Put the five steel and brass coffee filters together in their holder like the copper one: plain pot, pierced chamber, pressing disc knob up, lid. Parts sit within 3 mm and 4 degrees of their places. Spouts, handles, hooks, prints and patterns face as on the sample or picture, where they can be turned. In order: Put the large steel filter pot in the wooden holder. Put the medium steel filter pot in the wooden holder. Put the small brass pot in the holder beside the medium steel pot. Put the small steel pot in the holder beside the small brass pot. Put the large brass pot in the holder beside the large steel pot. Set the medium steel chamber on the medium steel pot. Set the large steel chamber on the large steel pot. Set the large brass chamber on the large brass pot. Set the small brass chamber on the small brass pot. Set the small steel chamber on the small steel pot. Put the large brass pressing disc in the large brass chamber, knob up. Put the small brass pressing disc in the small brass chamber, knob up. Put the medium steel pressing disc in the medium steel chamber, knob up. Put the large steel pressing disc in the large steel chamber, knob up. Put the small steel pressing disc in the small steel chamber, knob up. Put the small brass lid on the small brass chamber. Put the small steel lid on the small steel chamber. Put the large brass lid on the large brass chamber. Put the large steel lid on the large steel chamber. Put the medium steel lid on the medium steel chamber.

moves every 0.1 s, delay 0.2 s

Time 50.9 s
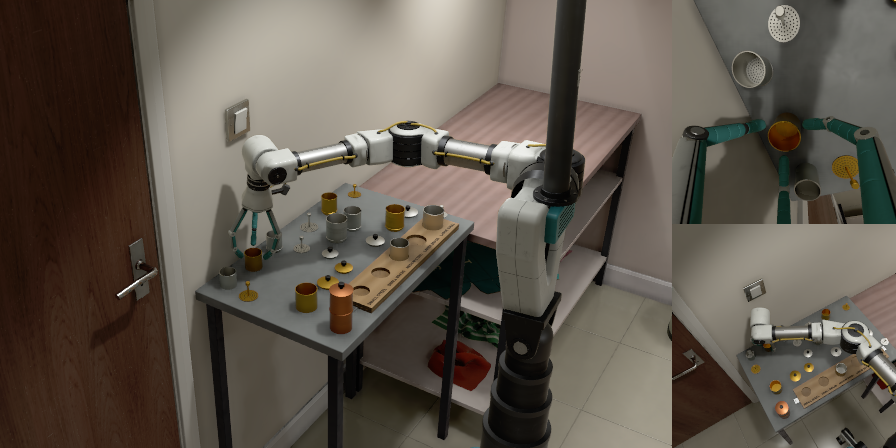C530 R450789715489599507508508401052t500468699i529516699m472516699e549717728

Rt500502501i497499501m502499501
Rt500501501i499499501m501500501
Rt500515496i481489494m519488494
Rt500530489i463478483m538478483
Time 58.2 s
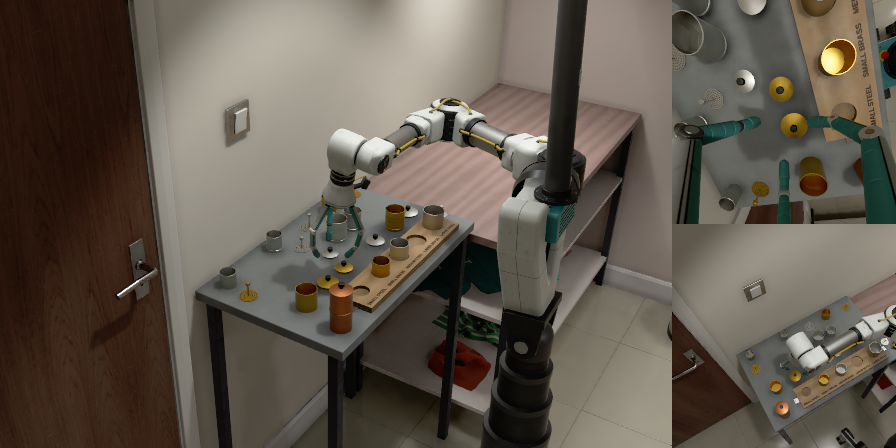C530 R495776700487599508518510402073t500457699i537521700m463522700e573712754

R428504492503494503500
R428504492503494503500
R428505492503494503500
R429506492504495503500e462499448
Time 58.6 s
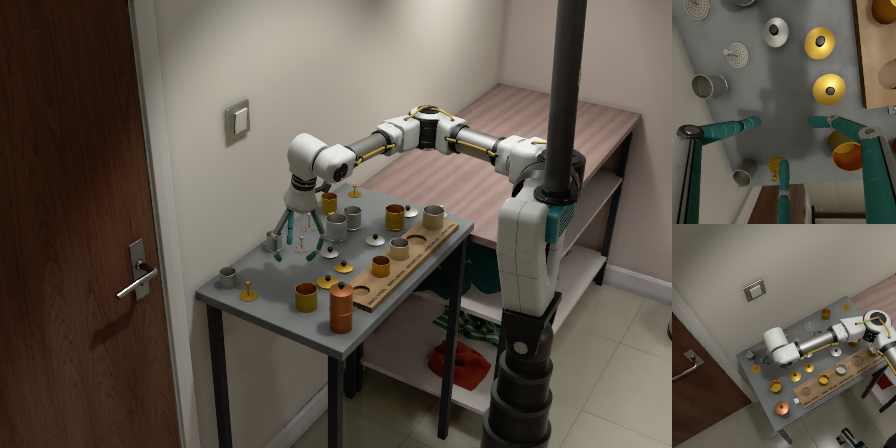C530 R470777697485598510524513404073t500457699i537521700m463522700e558712740

R430506491504495503500
R434507492503495503500
R444508493503495503500
R458509495
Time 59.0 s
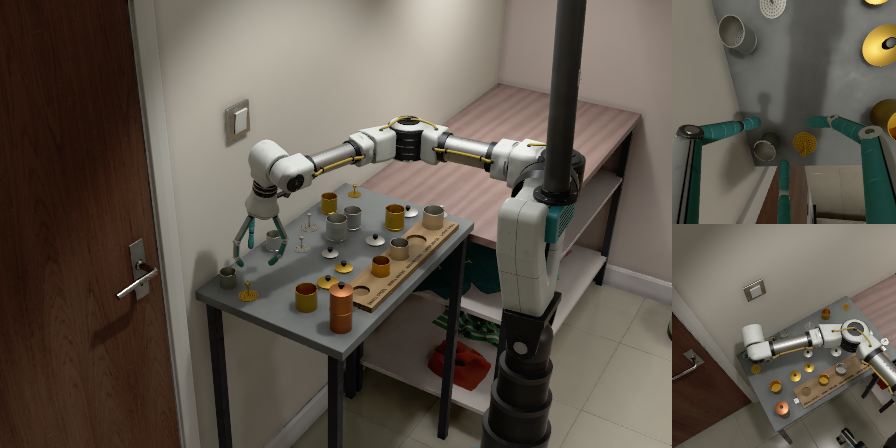C530 R447779695482598512530517406073t500457699i537521700m463522700e545712721

R476506497
hold
hold
hold
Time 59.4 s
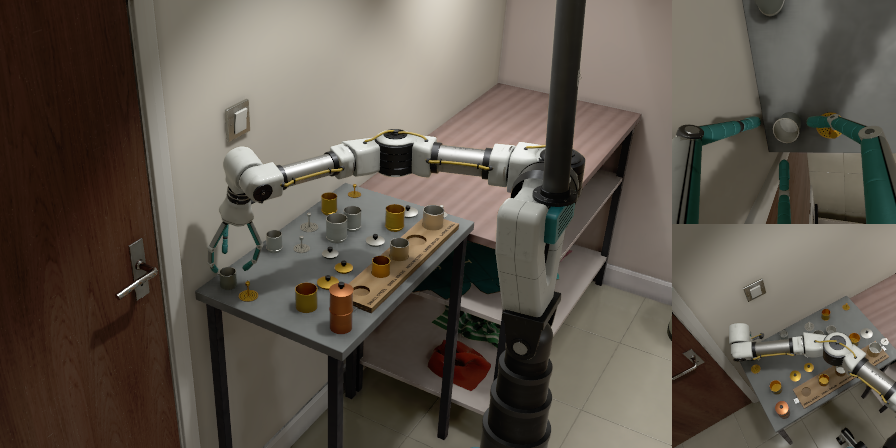C530 R436782694481597513532519407073t500457699i537521700m463522700e540713708

hold
hold
hold
hold
hold
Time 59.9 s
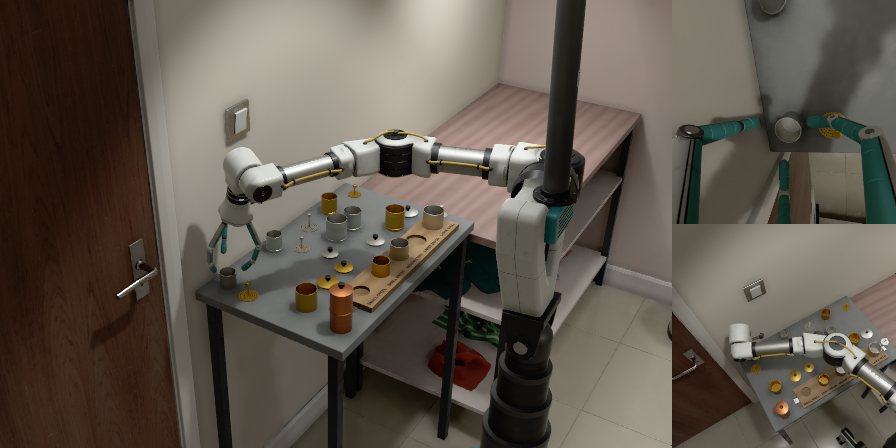C530 R436782694480597513532519407073t500457699i537521700m463522700e540713709

hold
R502516499t500504500i497498500m503498500
R502530499t500509500i492495500m508495500
R502533498t500512500i490494500m510494500
R500522499t500512500i489494500m510494500
R500510498t500503500i495498499m505497499
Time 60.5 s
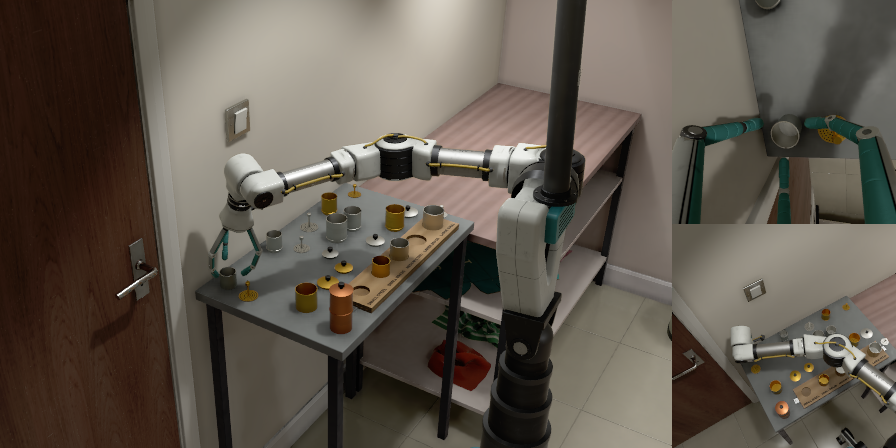C530 R436789694480597513532519407057t500465699i530517700m470518700e540717709

Rt500515496i480489494m520488494
Rt500504500i497498500m503498500
Rt500510498i488493497m512493497
Rt500524493i471483489m530483489
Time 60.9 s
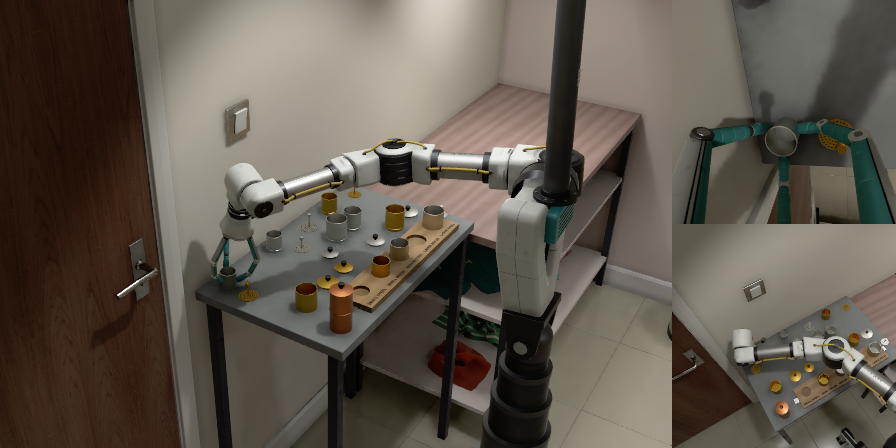C530 R436792694480597513532519407039t500473698i522513698m478513698e540719708

Rt500537485i456474477m545474477
Rt500533488i460477481m541476480
Rt500529490i464479484m537477483
R504494498t500526491i466480485m534477484
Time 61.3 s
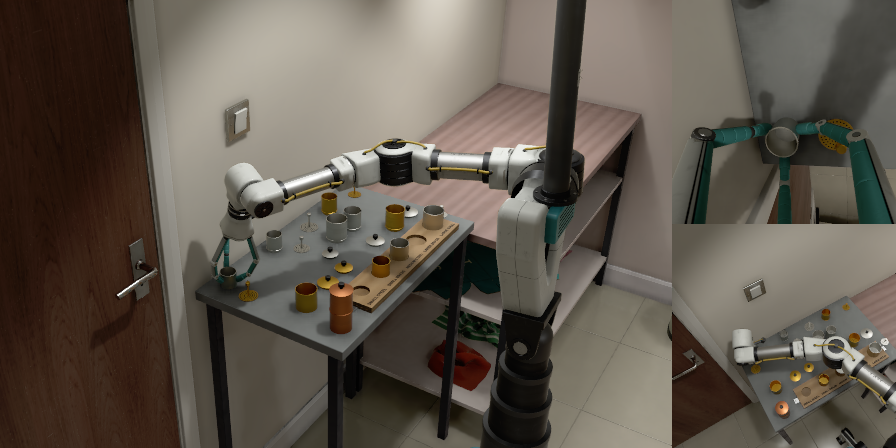C530 R436792694480597513532519407036t500476698i521513698m479514699e540719708

R509486498t500525492i467480486m533478485
R521479496500500500500t500524492e509488526
R537478494499500499500i468481486e517488540
R553481493498500497500e523490549
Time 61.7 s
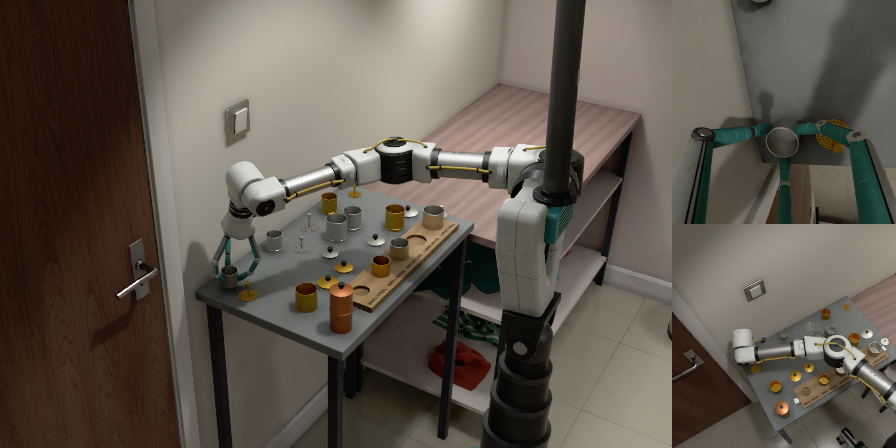C530 R438789694480597513532519407037t500475698i520513698m479514699e541717712

R562487492497500496500e527496550
R566490491497500496500t500525492i467480485m534477484e528498547
R567492490497500496500
R568493490497500496500
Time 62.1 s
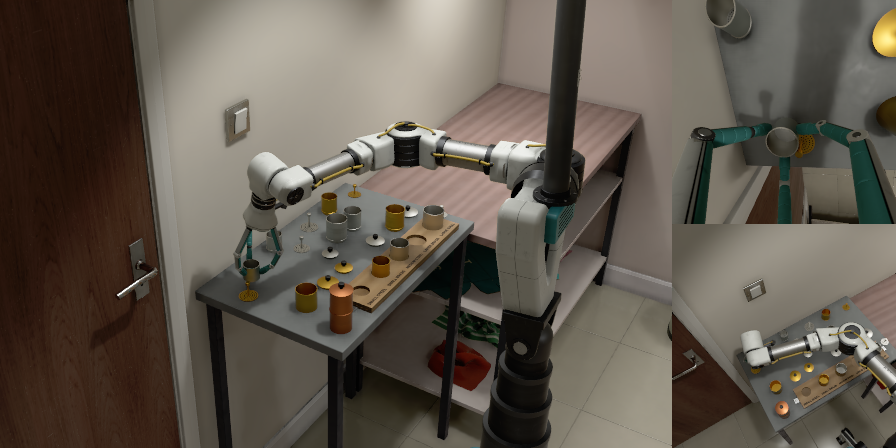C530 R456784691482598511532516407037t500475698i520513698m479514699e550715729

R568494490498500496500
R568495490498500495500
R568496489498500495500
R568497489497500495500e529500528
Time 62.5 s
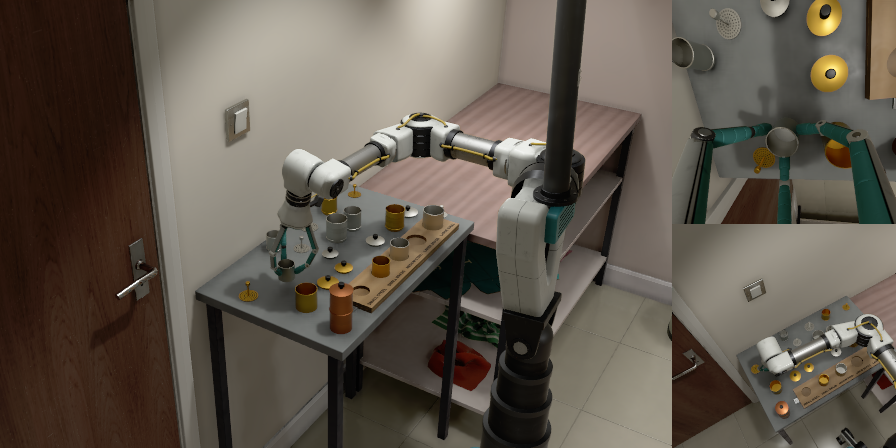C530 R479782689485599508533513406037t500475698i520513698m478513699e560715742

R568497490497500496500
R567498490497500496500
R566500490497500496500i467481486
R558504491498500496500
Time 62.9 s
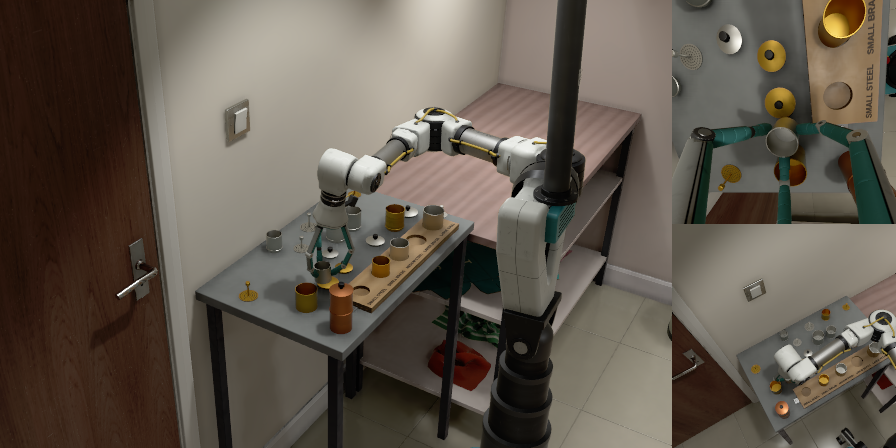C530 R501782686489599505533509406037t500475698i520513698m478513699e569715751

R545510493498500496500
R529511495
R515508496
hold
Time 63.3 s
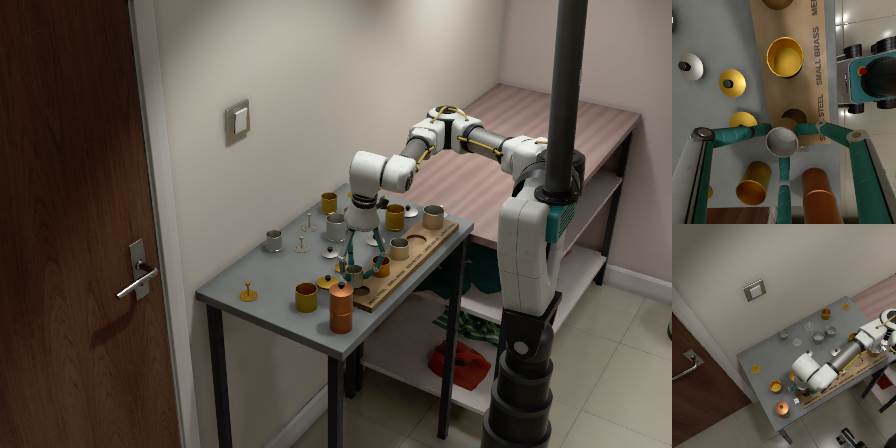C530 R518784683493600503533505406037t500475698i520513698m478513699e576717756

hold
Rt500524493
hold
hold
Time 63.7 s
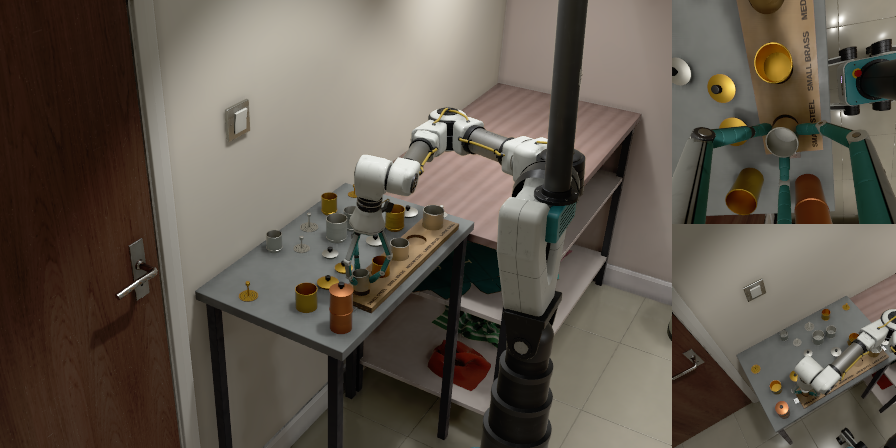C530 R520785683494600503533505406037t500475698i520513698m478513699e576718756

hold
R500499499i468482486m534479484
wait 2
R500500499t500523493i469482487m533479485
R500503499500500499500
R500505499
R500506499
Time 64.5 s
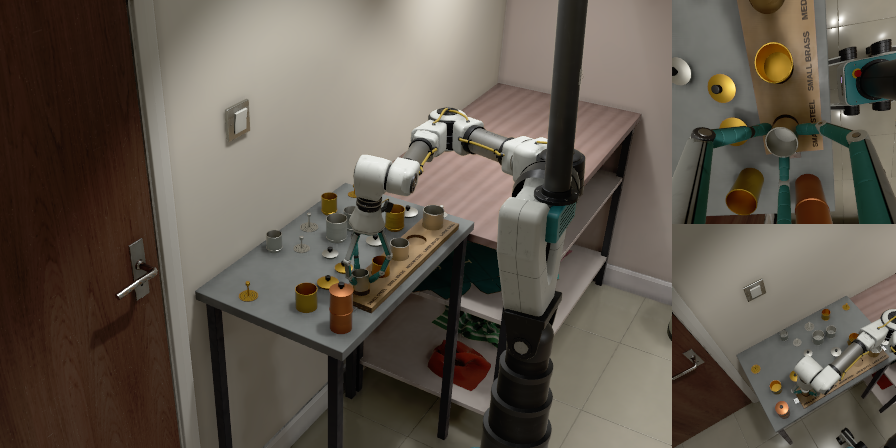C530 R519785683494600503533504406037t500475698i520513698m478513699e576718756

R500506499500500499500i468482486m534479484
R499506500
R498505501
R499504500501500502500
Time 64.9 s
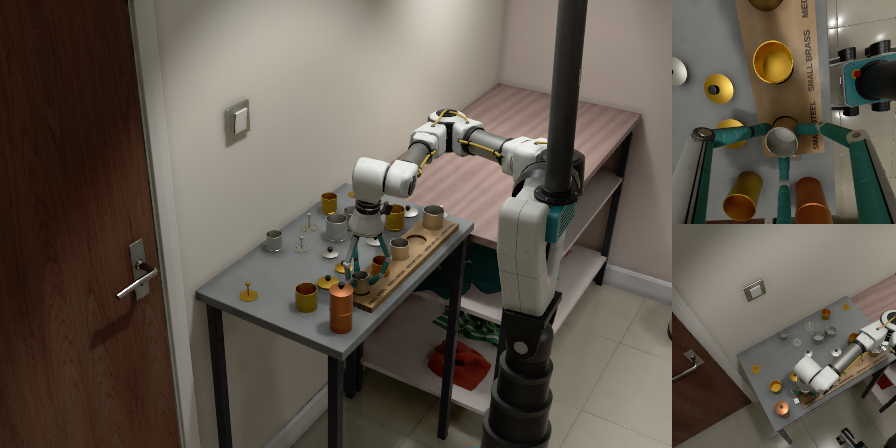C530 R519788683495600502534504406037t500475698i520513698m478513699e576720756

R501503498503500505500
R504503496505500508500
R506504495507500510500
R505503496506500508500
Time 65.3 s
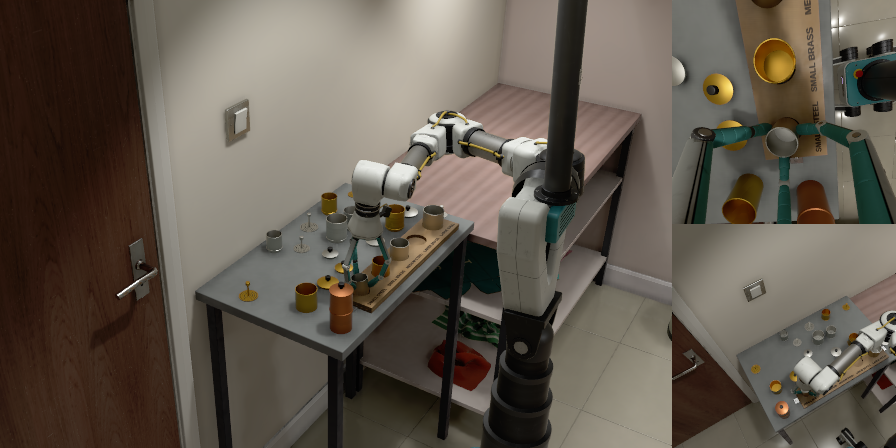C530 R519789683492600504533506406037t500475698i520513698m478513699e576721756

hold
R501500498501500502500
hold
Rt500524493i467481486m535478484
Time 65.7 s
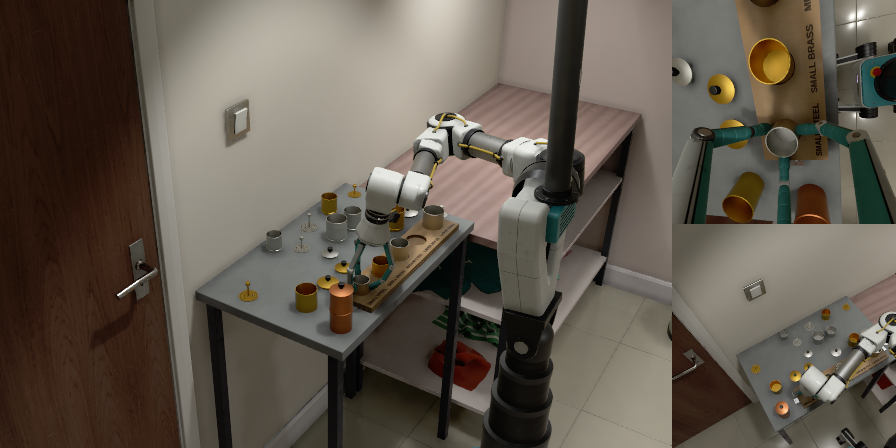C530 R520790683484598510533514407037t500475698i520513698m478513699e576722756

hold
Rt500516496i478487492m524485491
Rt500504499i495497499m506497499
Rt500499500i500501500m499500500
Rt500499500i501501500m499501500
Rt500499500i501501500m499501500
Rt500498500i502501500m499501500
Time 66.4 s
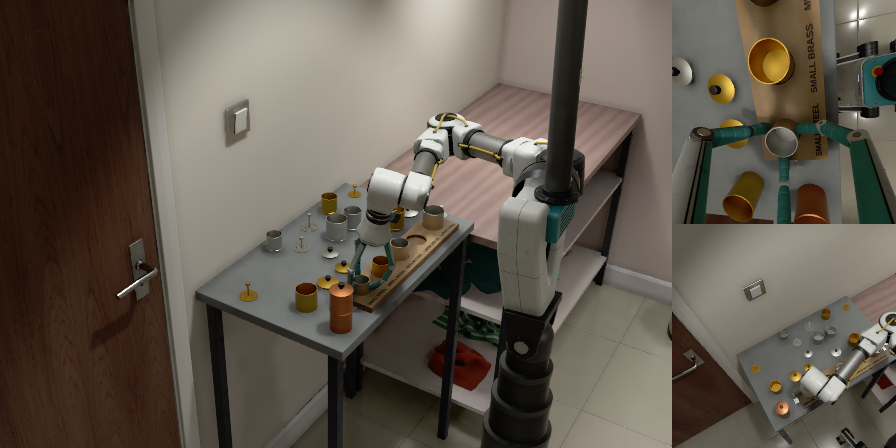C530 R520790683484598509533514407042t500472698i522514699m476514699e576722756

Rt500493500i508504500m493504500
Rt500486500i513507500m488506500
Rt500483501i516508501m485508500
Rt500487501i513507501m488507500
hold
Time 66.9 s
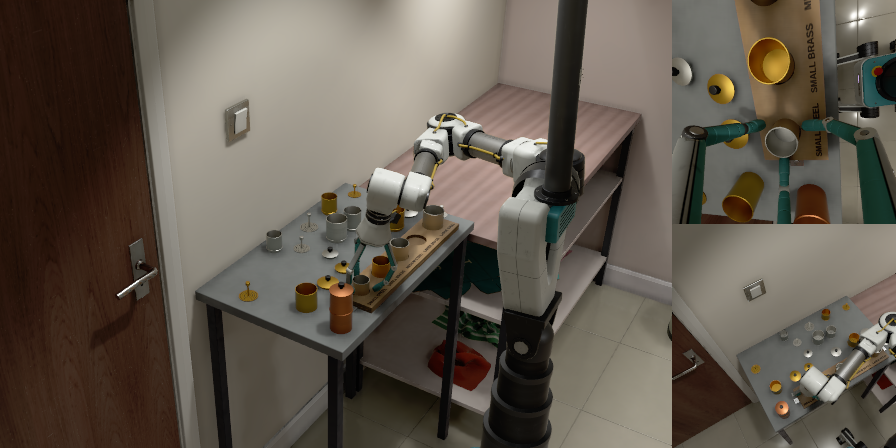C530 R520790683484598509533514407069t500458699i535521699m465520699e576722756

hold
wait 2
R501496498
R501487498
R499475498
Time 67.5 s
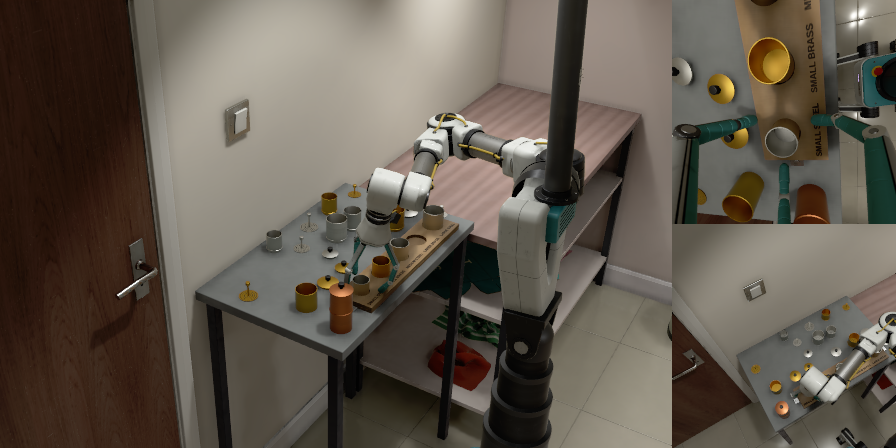C530 R520790683484598509533514407084t500452699i542525700m458524699e576722756

R495462497500500499500e495475499
R486458495499500498500e490472495
R470467490498500496500
R455481485496500494500
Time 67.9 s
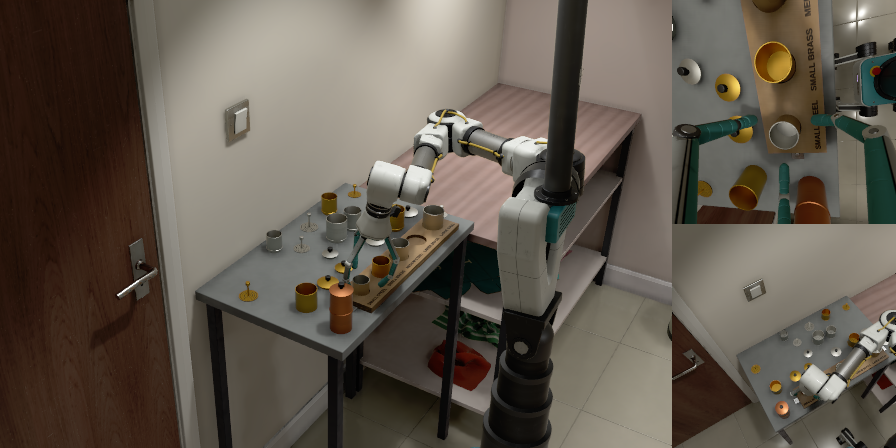C530 R519782683484598509533514407084t500452699i542525700m458525699e575715755

R444494481496500493500
R441502480495500492500
R443507480496500493500
R448510482496500494500
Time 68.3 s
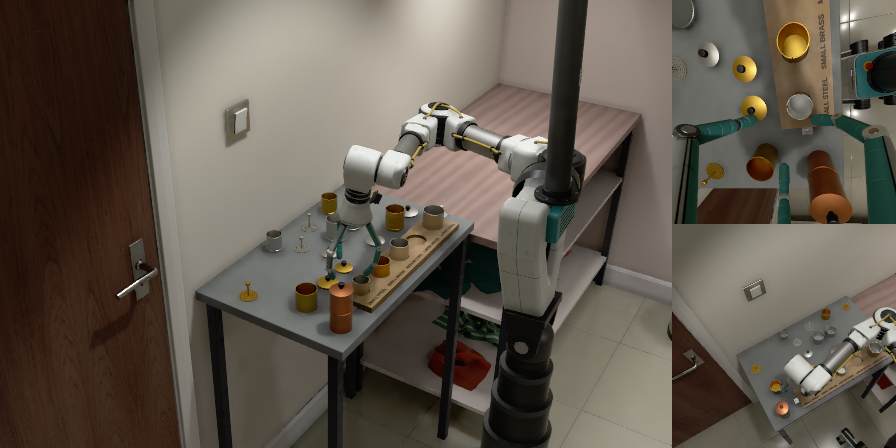C530 R505776678491599505533508406084t500452699i542525700m458525699e564712746

R458512486497500495500
R470512490498500497500
R483508494
hold
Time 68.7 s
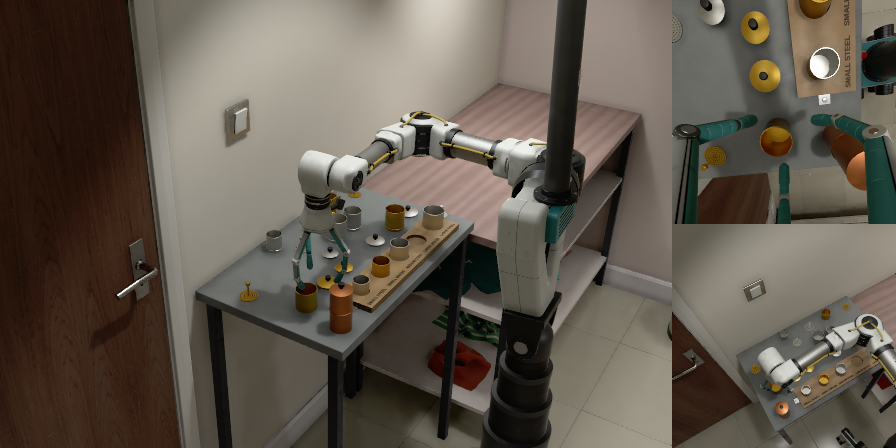C530 R489780672499600501534501406084t500452699i542525700m458525699e554714735

hold
hold
R501512499t500501500i499499500m501499500
R501524499t500507500i494496500m506496500
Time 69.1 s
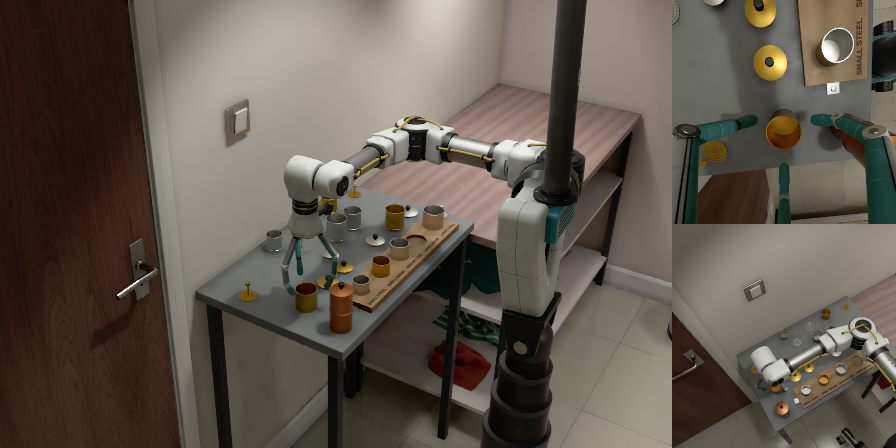C530 R486781672500600500534500406084t500452699i542525700m458525699e553715734

R501526499t500512500i490494500m510494500
R500518499t500512500i490494500m510494500
Rt500511500i489494500m510494500
Rt500505499i493496498m506496499
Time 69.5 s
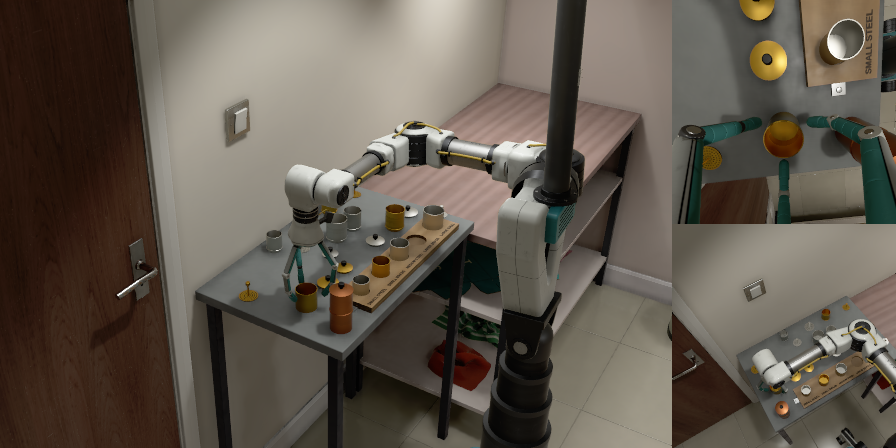C530 R486789672500600500534500406063t500463699i533519700m467519699e554719734

Rt500518496i478487494m522487495
Rt500505499i494496499m506497499
Rt500517496i479488494m521489494
Rt500529491i463479486m535480486
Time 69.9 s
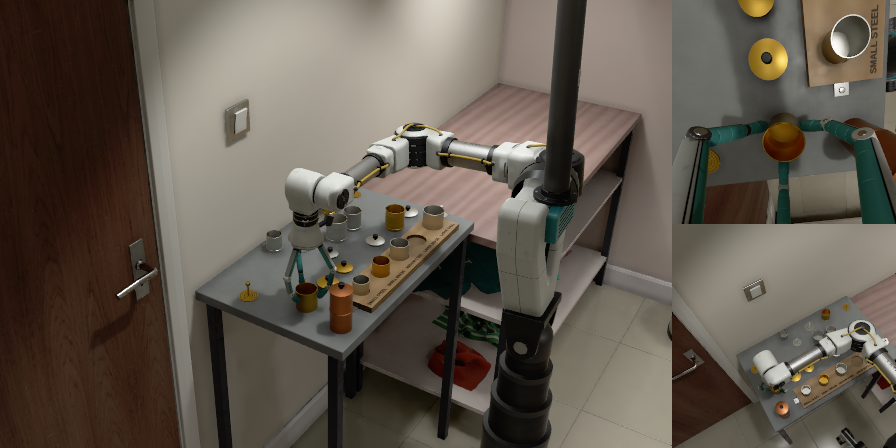C530 R486789672500600500534500406050t500469699i527516699m473516699e554720734

Rt500532489i460477483m539477484
Rt500529491i462477485m536478486
R501492499t500525493i466478487m533480488
R502481500t500524493i467478487e501488503
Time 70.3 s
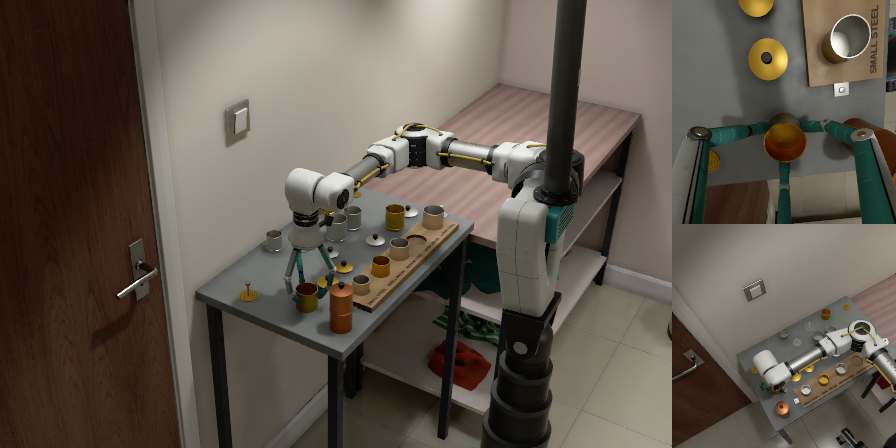C530 R486789672500600500534500406048t500471698i526517699m473516699e554720734

R510469508t500524494i468479488m532481489
R522464520499501499500t500523494m531481489
R534465533499502498500i469479488
R543471542499502498500
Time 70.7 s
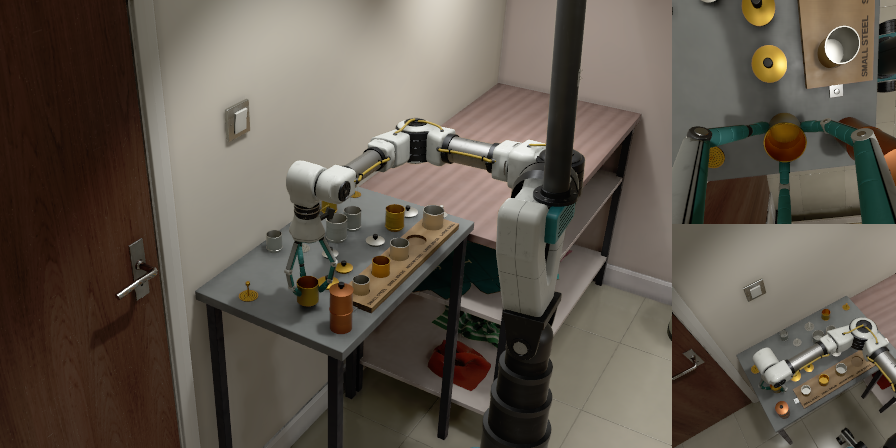C530 R488782674500600500534500406048t500471698i527516699m474516699e556715737

R548477547499502497500
R550482549499502497500t500523494m530482489e551492544
R551486550499503497500e555493542
R551488550
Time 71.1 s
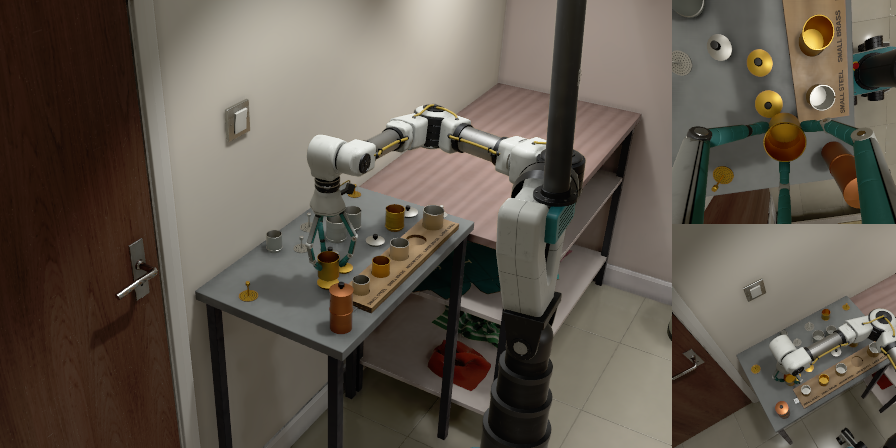C530 R503774689502600499531498405048t500471698i527516699m474516699e570712751

R551490549499503497500
R551491549
R551492549499503497500
R552493550500503497500
